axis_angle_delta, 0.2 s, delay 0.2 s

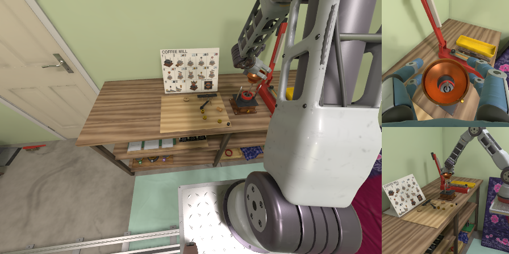R 828 -258 279, 44 -71 -55, -85 -53 1, 85, tips 19 -51 146, 18 50 147, -18 54 146, -18 -55 146. Base. Head -6 54. Camera 195 183 672, 58 -6 -81, -10 -99 0

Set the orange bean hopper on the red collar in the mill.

position: -0.2 -0.7 -6.2; rotation: -0.17 0.05 -0.98 1.1; gripper: 8.5; thumb: 0.0 0.1 0.0; index: 0.0 0.0 0.0; middle: 0.0 -3.7 -0.4; ring: 0.0 3.8 -0.4
base: 0.0 0.0 0.0
head: -0.1 0.0
